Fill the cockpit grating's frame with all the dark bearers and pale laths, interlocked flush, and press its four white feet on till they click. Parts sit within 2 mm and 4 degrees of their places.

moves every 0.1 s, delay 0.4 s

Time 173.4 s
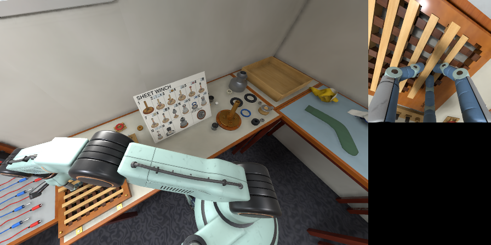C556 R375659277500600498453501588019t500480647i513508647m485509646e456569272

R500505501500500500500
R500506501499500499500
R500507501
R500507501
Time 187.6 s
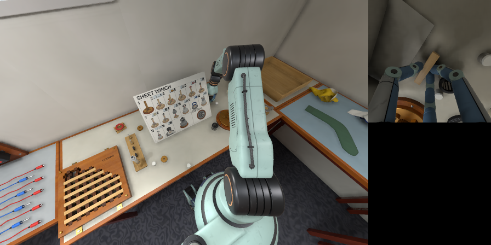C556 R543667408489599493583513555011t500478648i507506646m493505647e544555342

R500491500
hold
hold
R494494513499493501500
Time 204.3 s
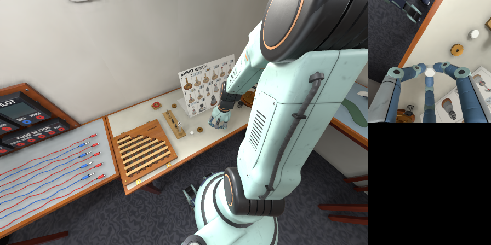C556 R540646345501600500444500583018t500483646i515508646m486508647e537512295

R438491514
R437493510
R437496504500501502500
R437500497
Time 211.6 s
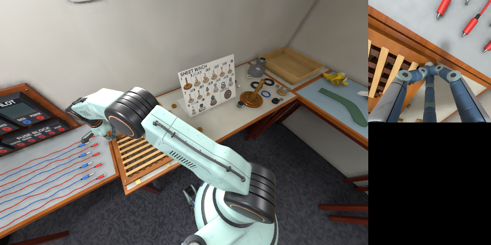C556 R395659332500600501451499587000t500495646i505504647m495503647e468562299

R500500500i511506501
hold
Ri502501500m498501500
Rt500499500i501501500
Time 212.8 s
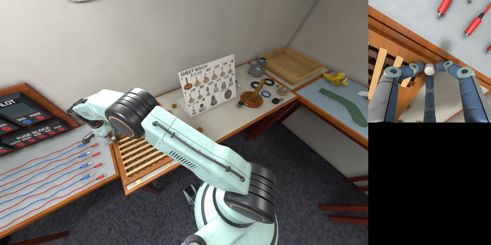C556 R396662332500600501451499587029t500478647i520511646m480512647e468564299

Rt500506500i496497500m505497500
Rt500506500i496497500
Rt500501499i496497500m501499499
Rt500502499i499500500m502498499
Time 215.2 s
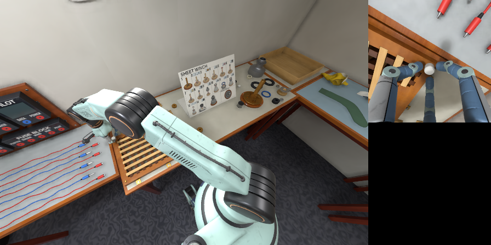C556 R396659332500600501451499587031t500476647i520512647m479512647e468562299

R560489489499495499500
R562492489499495499500
R563495489499495499500
R564497489499495499500
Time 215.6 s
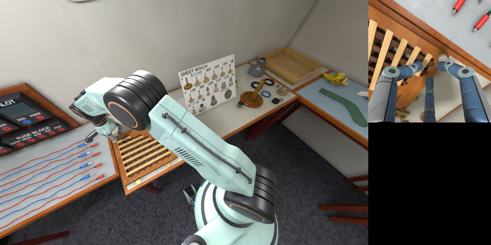C556 R411652329499600501447498585032t500476647i521512647m479512647e478545298

R563498488500495499500
R562499489500495499500
R563499489499495499500
R563499490499495499500
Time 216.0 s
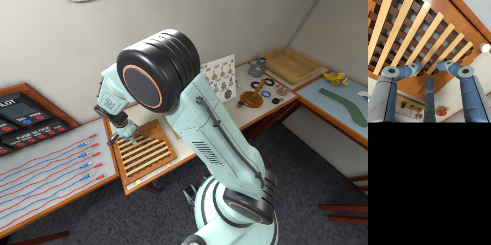C556 R438650324499600500440499580033t500476647i521512647m479512647e494528295

R563499492500494499500
R563500493500494498500
R563500498499493498500
R562501506499492499500
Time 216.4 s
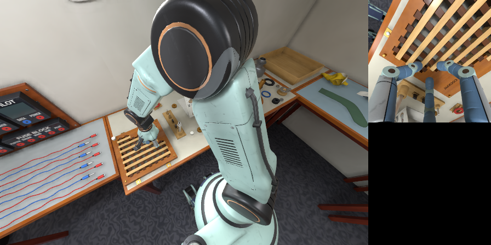C556 R465649319499600500434500576033t500476647i521512647m479512647e509518291

R557504520500490499500
R547507536501487499500
R538511549500484499500
R529516556500483498500
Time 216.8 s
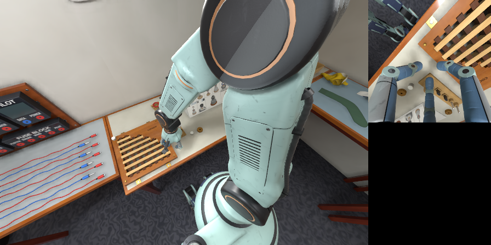C556 R493650317500600499427501568033t500476647i521512647m479512647e523512287

R519519548501486499500
R509519528501492500500
R504514512502496500500
R501507505
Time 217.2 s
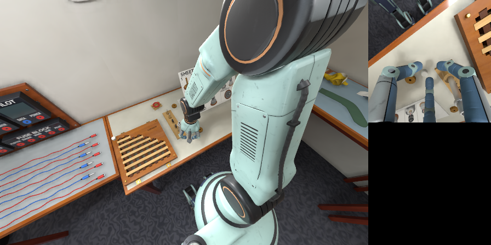C556 R510654336500600499414501550033t500476647i521512647m479512647e526515298

hold
hold
hold
R499511499
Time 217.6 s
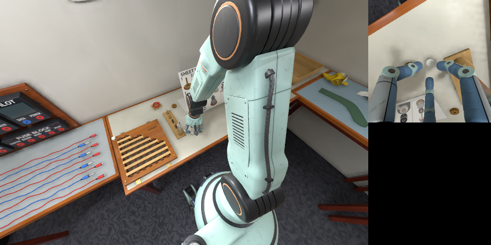C556 R513660343500600500410500543033t500476647i521512647m479512647e525520306

R499521498
R499523498
R499517500t500505500i495498500m504498500
R500509500500500501500
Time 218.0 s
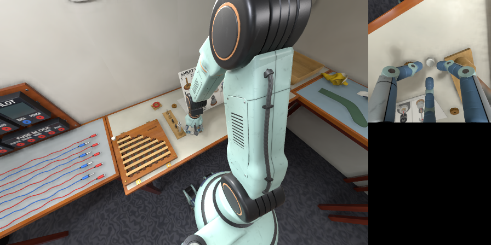C556 R513662343500600501410500543033t500476647i521512647m479512647e525521308

Rt500505500i495498500m504498500
Rt500505500i495497500m504497500
R500500500t500505500i496497500m504497500
Rt500505500i495497500m505497500
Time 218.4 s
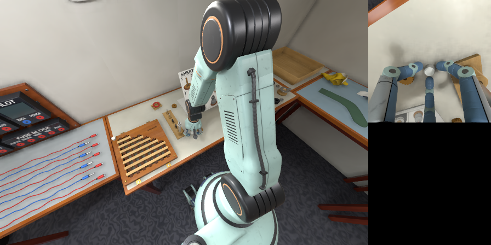C556 R512669343500600500410500543026t500479647i518511647m481511647e522525313

Rt500502499i497498498m503498498
Rt500504497i494496496m506497496
R500499500
R500493500
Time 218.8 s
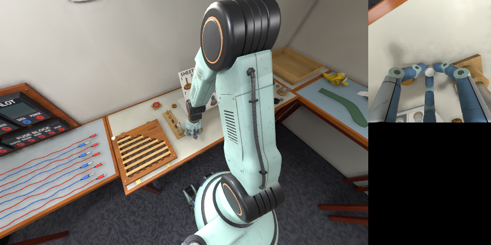C556 R513669343499600500410499543019t500483647i515509648m484509647e523525313

R500484500i495497498m505497498
R500473500
R500468500
R500478500
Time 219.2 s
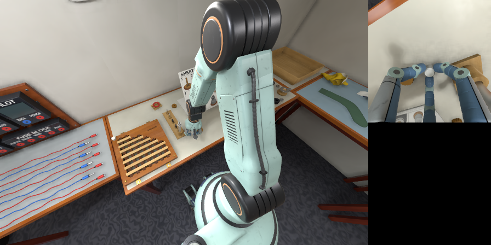C556 R513668343499600500410499543018t500483646i514508646m485509646e523525312

hold
hold
hold
R496489490500499500500
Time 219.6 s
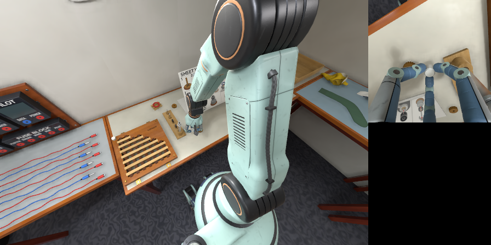C556 R513657343499600500410499543018t500483646i514508647m485509646e526518304

R491477478500498500500
R484471464500497500500
R477472456500496500500
R468480455500495501500
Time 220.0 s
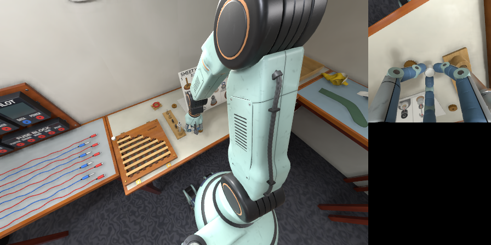C556 R512655341500600500410500543018t500483646i514508647m485509646e527517301

R459488456499493501500
R453496460499492500500
R449500462499492500500
R448503464499493500500
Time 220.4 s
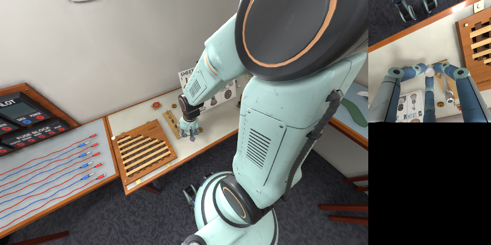C556 R502644324499600502407499537018t500483646i514508647m485509646e529509284

R448504465499493500500
R447505464499492501500
R448505465498492501500
R447506465498493501500
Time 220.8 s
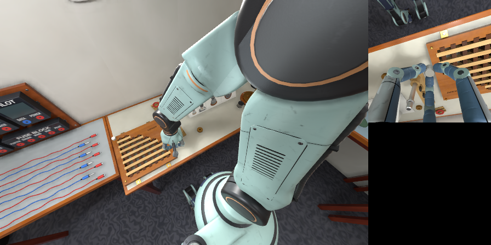C556 R481643308500600502404500527018t500483646i514508647m485509646e524510281

R447508466499493501500
R447511466499492500500
R448514467499492500500
R450520468499493499500
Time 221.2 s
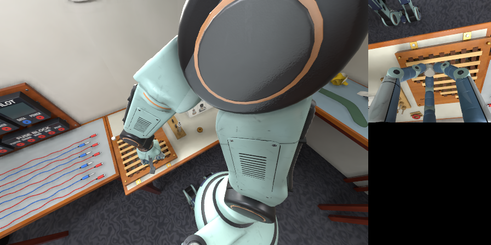C556 R459645294500600501401500516018t500483646i514509647m485509646e510514280

R455526471499494499500
R471525482500496501500
R487520492500498503500
R497511498
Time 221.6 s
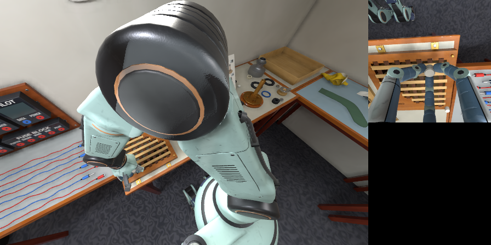C556 R436651279502600500400502505018t500483646i514508647m485509646e492523276

hold
hold
hold
R499503499499500501500
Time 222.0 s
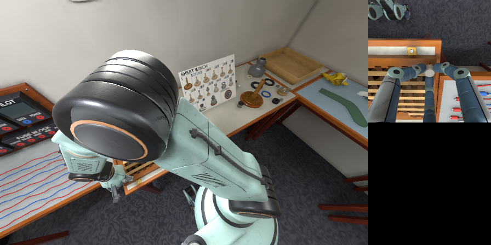C556 R428659274500600500400500501018t500483646i514509647m485509646e483529274

R498505499
R498506499499500501500
R499505500
R500505500
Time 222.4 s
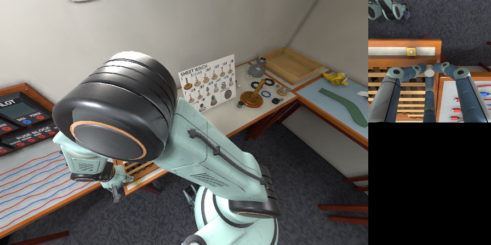C556 R428659274499600500400499501018t500483646i514509647m485509646e483530275

R500505500
R500504500
hold
hold
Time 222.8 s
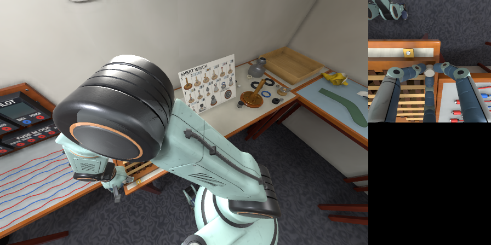C556 R428662274499600499400499501018t500483646i514509647m485509646e482531275

hold
Rt500502500i497499499m502499499
Rt500499500i499500500m501500500
Rt500498500i502501500m498501500
Rt500496500i504502500m496502500
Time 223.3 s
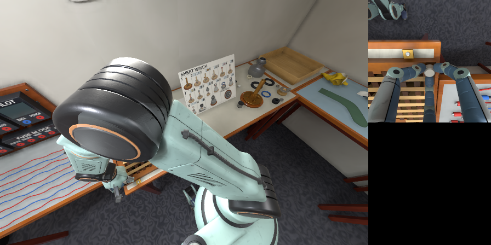C556 R428663274499600499400499501018t500483646i514508647m485508646e481531275

Rt500496500m496502500
Ri504502500m497502500
hold
Rt500499500
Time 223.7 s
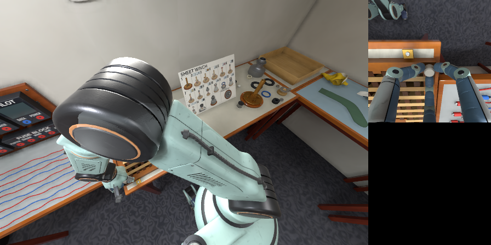C556 R428663274499600499400499501023t500480646i516509647m483509646e481531275

R500498500
R500493500
R500491499t500503499i496498498m503498499
R500491499501500499500t500510496i486492494m513493494
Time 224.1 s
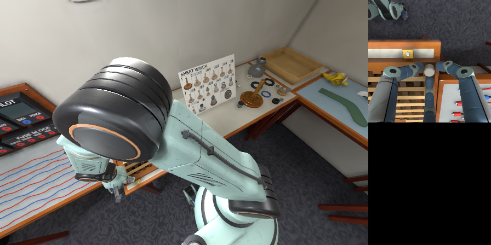C556 R428663274499600499400499501029t500477646i520511647m480511646e481531275

R500493500502500499500t500504500i496498500m504498500
R500497500t500502502i499500502m501500502
Rt500500502i501501503m499501503
Rt500503501i498499501m502499501
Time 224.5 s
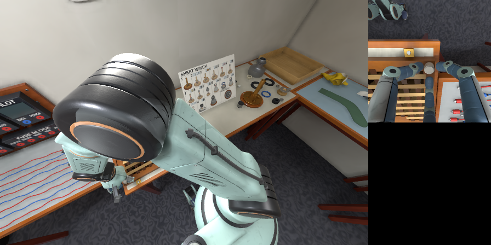C556 R428659274499600499400499501021t500481645i515509645m484509645e483530274

Rt500505500i496497500m504498500
Rt500505500i495497500m504497500
Rt500505500i496497500m504497500
Rt500505500i495497500m505497500
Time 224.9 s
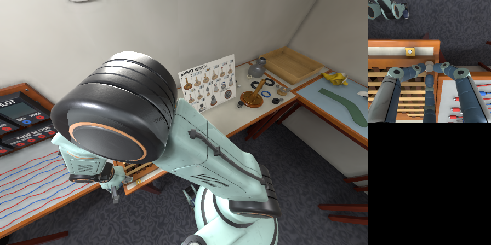C556 R428658274499600501400499501016t500484647i513508647m486508647e483529274

Rt500505500i495497500m505498500
Rt500505500i495497500m505498500
R500501500t500504498i495497497m505497497
R500503500t500505497i493496496m506496496
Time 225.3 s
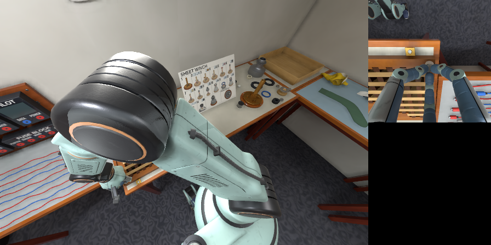C556 R428658274499600501400499501004t500490647i508505647m491505647e483529274

R500505500t500505497m506496496
R500506500m506497497
R500509500t500508497i491495495m509495496
R500512500
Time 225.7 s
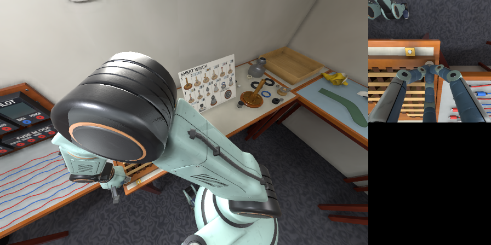C556 R428659274499600501400499501000t500492647i506503647m493504647e483529274

R500514500
R500515500
R500516500
Rt500508496i490494494m510495494
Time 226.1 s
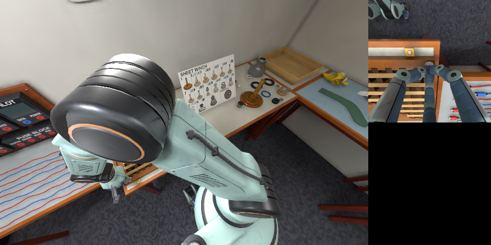C556 R427660274499600501400499501000t500493647i506503647m493503647e482530274

Rt500509496i489493494m511494494
Rt500510495i488493493m512493493
Rt500511495i487492492m513493492
R500511501i486491492m514492492
R500502500t500512494i485491491m515492491
R499498500t500509495i487492492m512493492
R500498500t500499497i498498496m502499496
Rt500489499i509505499m491505499
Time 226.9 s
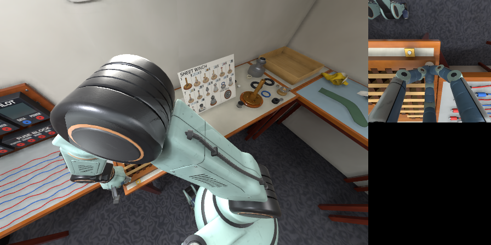C556 R427660274499600501400499501000t500493646i506504646m494503646e482530274

R500499500t500486500i513508500m487508500
hold
Rt500494501
hold
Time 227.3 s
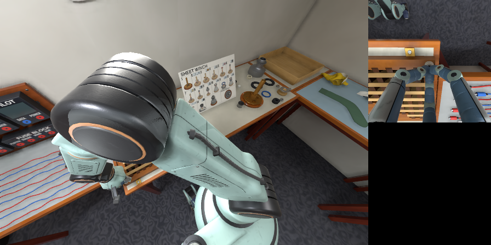C556 R428659274500600501400500501002t500490645i507504645m492504645e483529274

hold
R500502500t500499500i501500500
R500506500
R500509500t500499500i501500500
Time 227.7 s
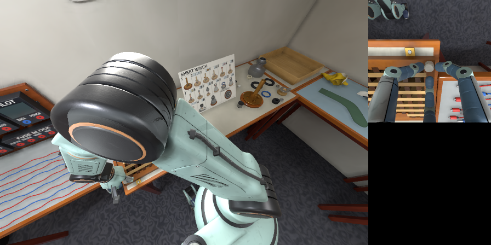C556 R428659274499600501400499501028t500478647i519511647m481511646e483529274

R500510500
R500508500
hold
hold
Rt500505500i496498500m503498500
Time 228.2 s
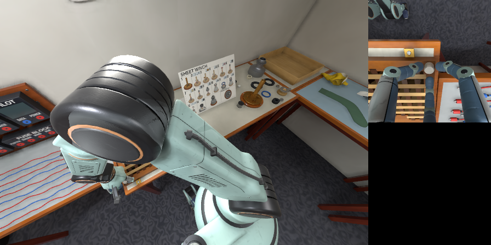C556 R428661274499600501400499501029t500477647i519511647m481511646e481531274

hold
Rt500505500i495498500m504498500
Rt500505500i495498500m504498500
Rt500500499i496497500m504498500
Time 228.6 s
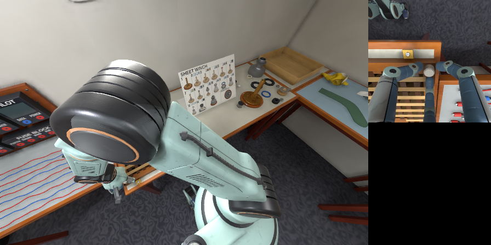C556 R428663274499600501400499501028t500478647i519511647m481511646e481532274

R500500500t500499500i498498500m499500500
Rt500504498i497498498m503498498
Rt500505499
hold
